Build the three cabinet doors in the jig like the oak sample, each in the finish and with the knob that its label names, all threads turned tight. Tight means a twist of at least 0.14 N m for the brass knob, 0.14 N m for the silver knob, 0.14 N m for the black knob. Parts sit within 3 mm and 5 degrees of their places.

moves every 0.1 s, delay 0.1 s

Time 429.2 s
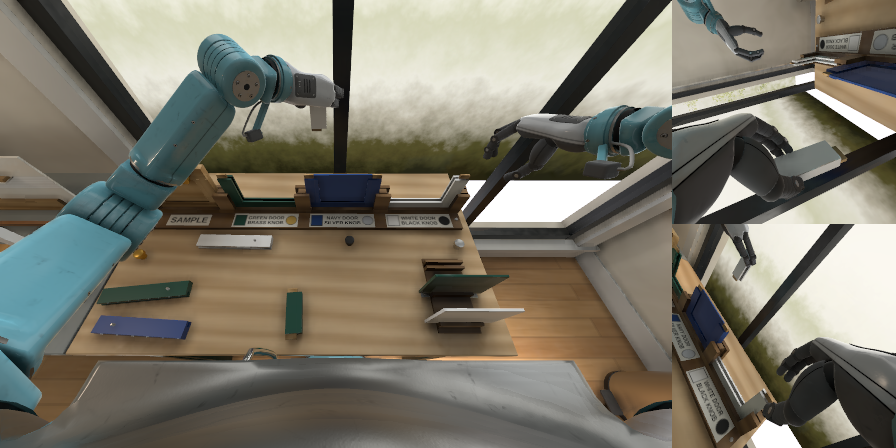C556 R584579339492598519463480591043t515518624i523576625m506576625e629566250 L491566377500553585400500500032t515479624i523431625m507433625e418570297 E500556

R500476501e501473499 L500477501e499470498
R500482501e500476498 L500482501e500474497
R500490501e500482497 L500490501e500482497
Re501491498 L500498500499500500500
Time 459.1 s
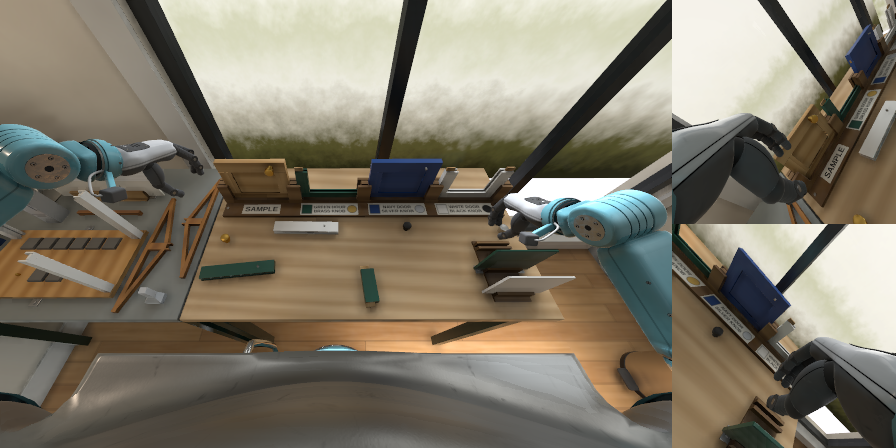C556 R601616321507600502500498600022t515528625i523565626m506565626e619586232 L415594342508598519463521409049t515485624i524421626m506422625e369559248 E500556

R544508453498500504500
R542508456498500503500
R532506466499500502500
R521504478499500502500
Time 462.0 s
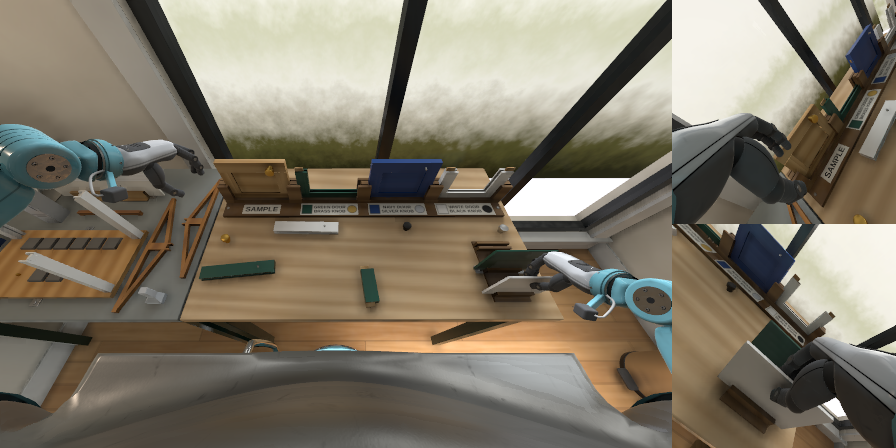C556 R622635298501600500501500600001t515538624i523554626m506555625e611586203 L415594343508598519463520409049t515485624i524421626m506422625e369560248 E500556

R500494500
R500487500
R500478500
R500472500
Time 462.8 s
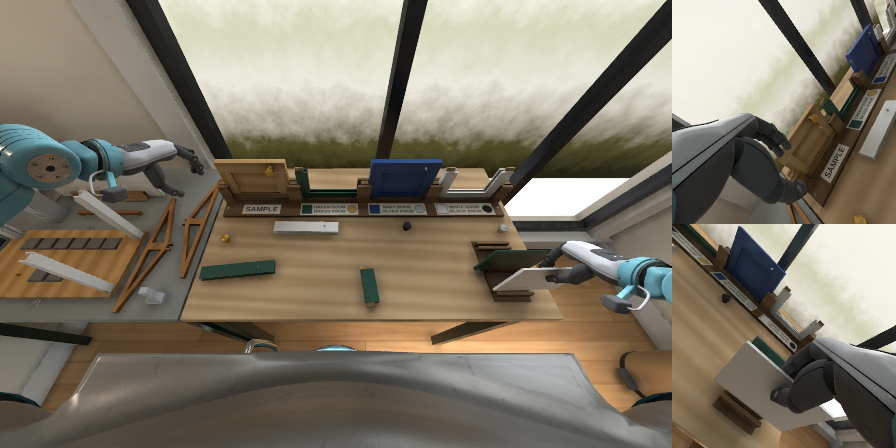C556 R622622298501600500501500600001t515538624i523554626m506555625e614582203 L415594343508598519463520409049t515485624i524421626m506422625e369560248 E500556

hold
R500492504
R499481509
R499465516
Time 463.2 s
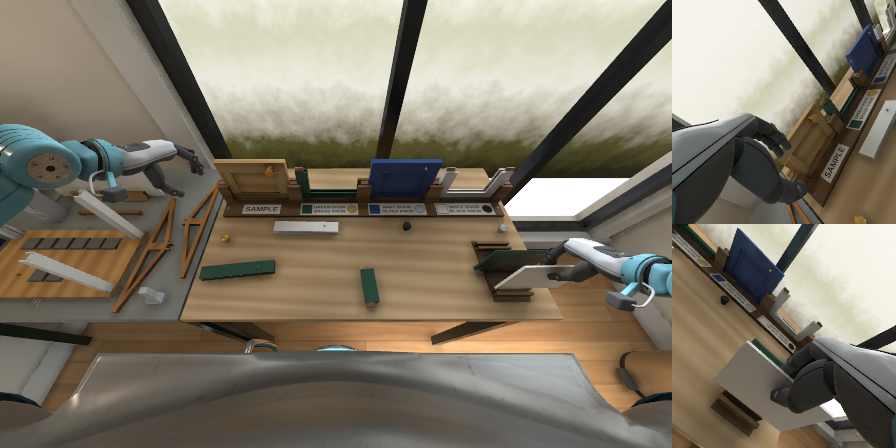C556 R622620299501600500501500600001t515538624i523554626m506555625e615582204 L415594343508598519463520409049t515485624i524421626m506422625e369560248 E500556

R498455523500500501500
R497456530
R496464536
R495478543
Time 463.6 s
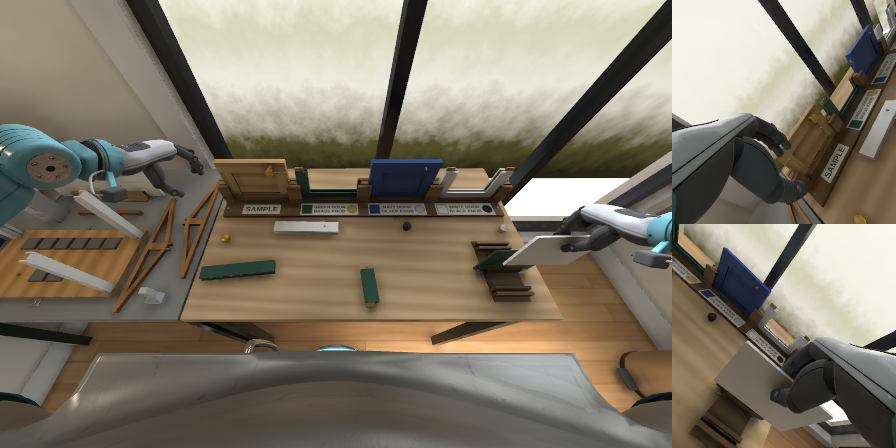C556 R621603309500600500501500600001t515538624i523554626m506555625e623576214 L415594343508598519463520409049t515485624i524421626m506422625e369560248 E500556

R495490546
R495496542
R496498536e512467532
R496499532e509467528
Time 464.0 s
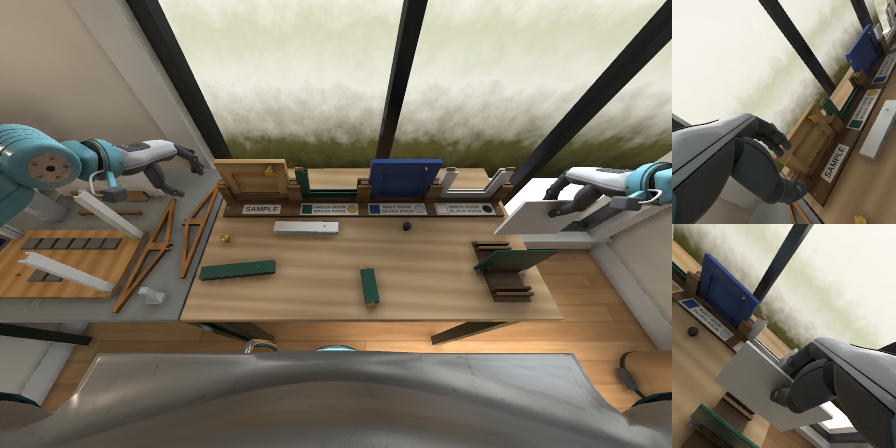C556 R618598327500600499501501600001t515538624i523554626m506555625e632563232 L415594343508598519463520409049t515485624i524421626m506422625e369560248 E500556

R498500529e502486526
R499499528e493515526
R497500528e487530529
R495499530e484528532
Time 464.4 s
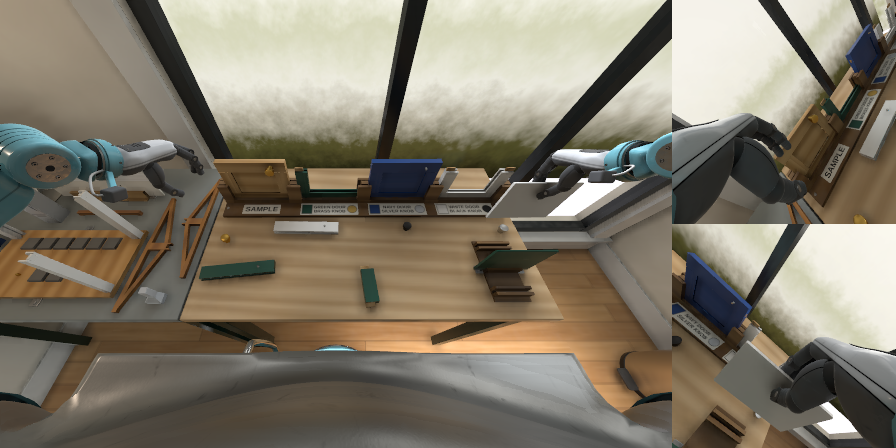C556 R618598339500600499501501600001t515538624i523554626m506555625e633558243 L415594343508598519463520409049t515485624i524421626m506422625e369560248 E500556

R495498538
R494497546
R494495552
R494492554
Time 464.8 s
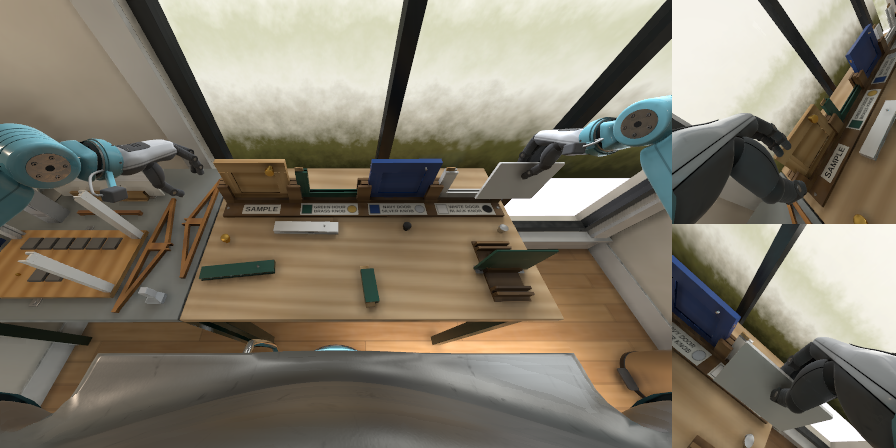C556 R616597356499600499501501600001t515538624i523554626m506555625e624568260 L415594343508598519463520409049t515485624i524421626m506422625e369560248 E500556

R493488554501500499500
R493486551502500498500
R493492539504501495500
R493500526505501493500
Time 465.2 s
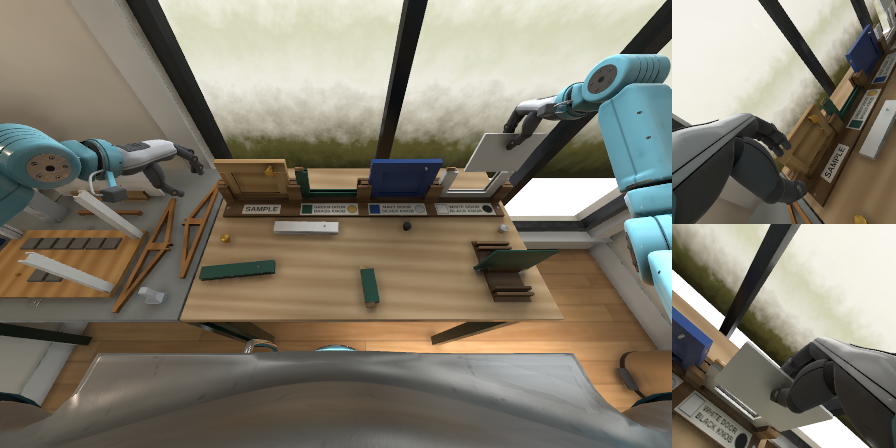C556 R613592378501600500501500600001t515538624i523554626m506555625e611564283 L415594342508598519463520409049t515485624i524421626m506422625e369560248 E500556

R496506513505502494500
R498506504504501496500
R499505500503501497500
hold
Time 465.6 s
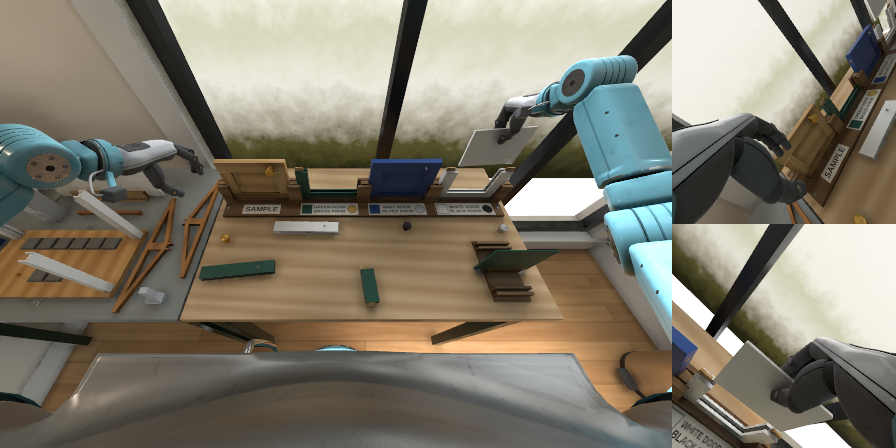C556 R611594383509599506502494600001t515538624i523554626m506555625e607564286 L415594343508598519463520409049t515485624i524421626m506422625e369560248 E500556

hold
hold
hold
R500500500501500500500
R501500500
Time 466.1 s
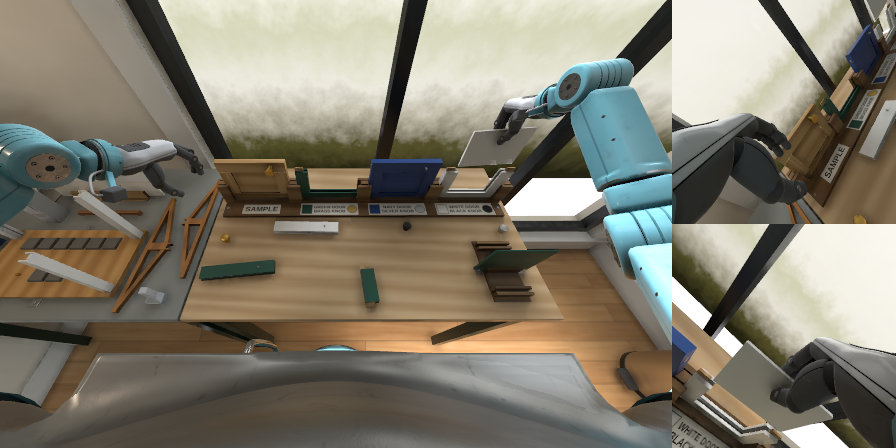C556 R611595383510599507503493600001t515538624i523554626m506555625e607565286 L415594343508598519463520409049t515485624i524421626m506422625e369560248 E500556

R501501500501500499500
R500502500
R500504500
R500505500
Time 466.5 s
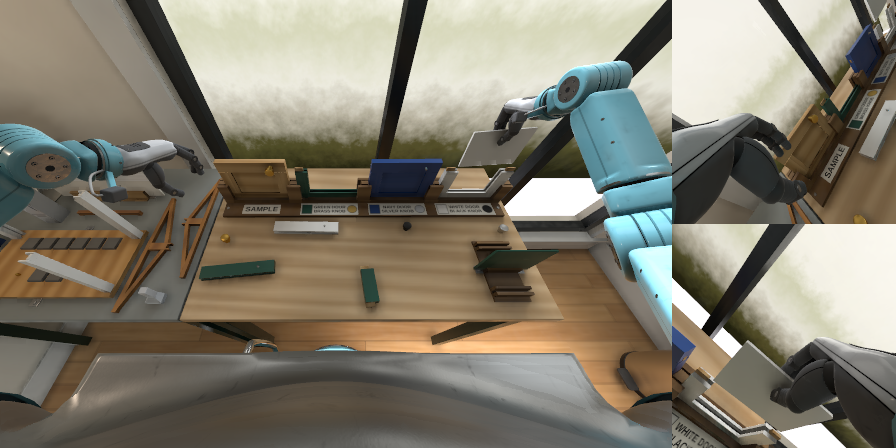C556 R612595383511599508503492600001t515538624i523554626m506555625e608566285 L415594343508598519463520409049t515485624i524421626m506422625e369560248 E500556

R499507500
R497506500
R495503500
R497502500500500502500
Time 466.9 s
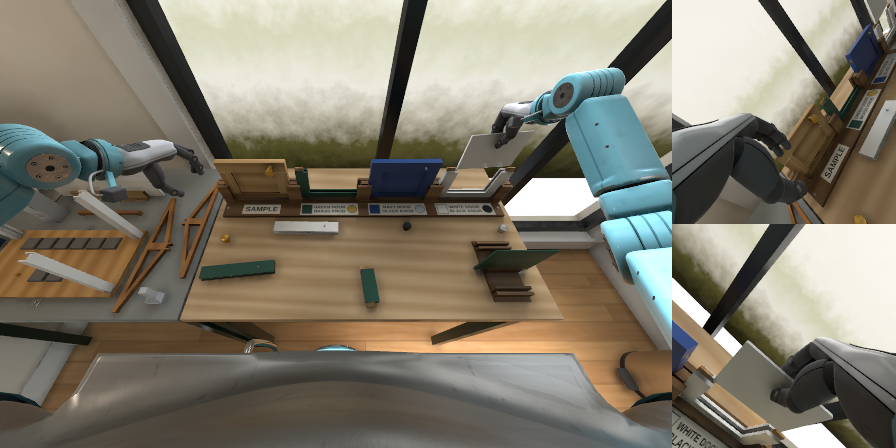C556 R611598383511599508503492600001t515538624i523554626m506555625e607567285 L415594343508598519463520409049t515485624i524421626m506422625e369560248 E500556

R501503500500500504500
R505505500500500505500
R506506500501500506500
R505507500
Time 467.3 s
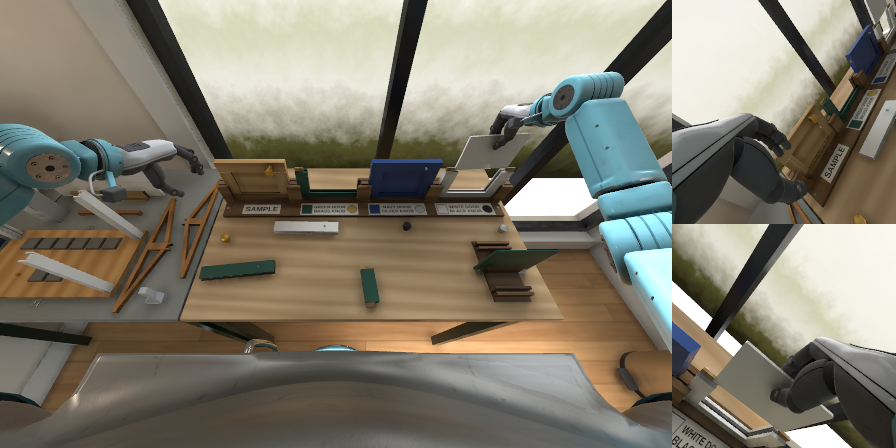C556 R611599383506600508503492600001t515538624i523554626m506555625e607568285 L415594343508598519463520409049t515485624i524421626m506422625e369560248 E500556

R504507500500500502500t502511497i499492497
R502504500
R501502500
hold
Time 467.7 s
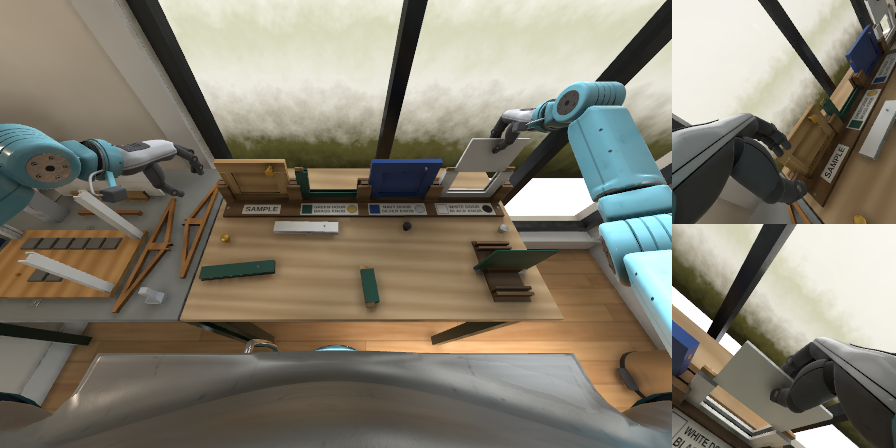C556 R613602383502600509503491600001t515538624i524553626m506555625e607568284 L415594343508598519463520409049t515485624i524421626m506422625e369560248 E500556

hold
hold
R500506500
R500512500
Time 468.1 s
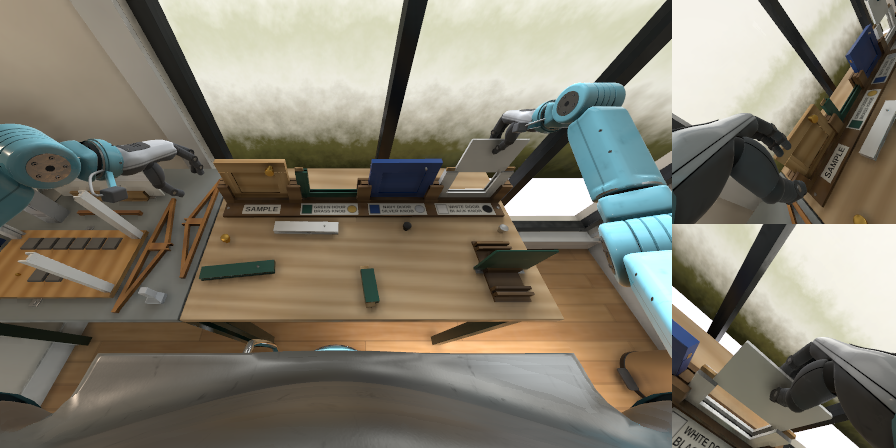C556 R613602383502600509503491600001t515538624i525553626m506555625e607568284 L415594343508598519463520409049t515485624i524421626m506422625e369560248 E500556

R500518500
R500521500
R500524500
R500524500
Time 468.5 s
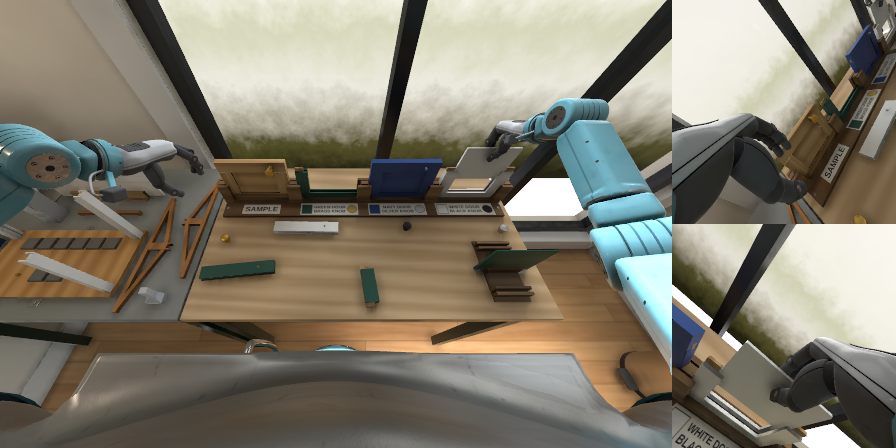C556 R613610383502600508503492600001t515538624i525553626m506555625e606571284 L415594343508598519463520409049t515485624i524421626m506422625e369560248 E500556

R500523500
R500523500
R500521500500501499500
R499519500
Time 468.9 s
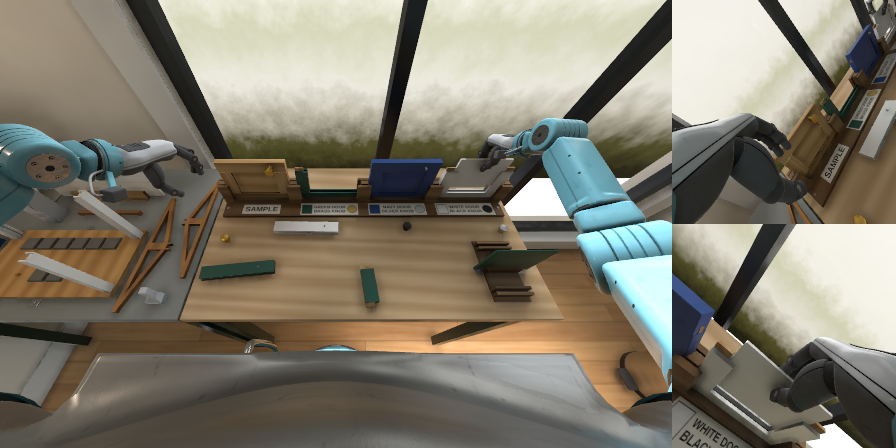C556 R613620383502600508503492600001t515538624i525553626m506555625e604574284 L415594343508598519463520409049t515485624i524421626m506422625e369560248 E500556

R500515500500500500500
R500511500
R500507500
R500506500
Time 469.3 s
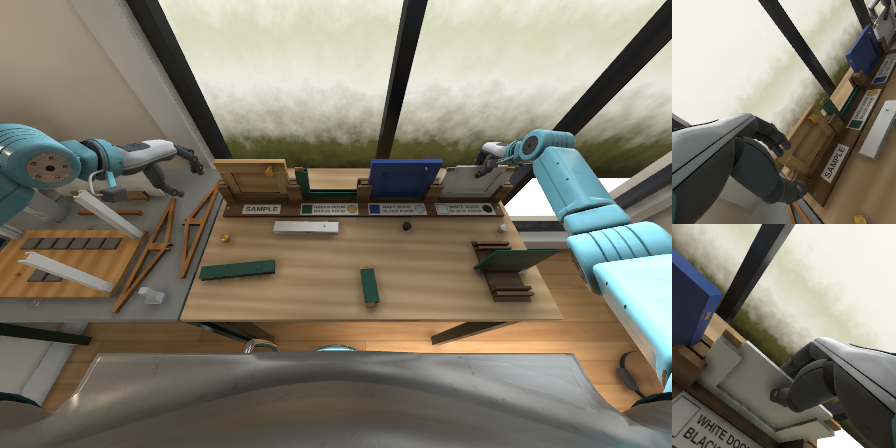C556 R613626383502600508504492600001t515538624i525553626m506555625e602575284 L415594343508598519463520409049t515485624i524421626m506422625e369560248 E500556

R500504500
R500502500
hold
L500500500
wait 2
R500501500t501506498i498496498m500498499 L506506501499499499500
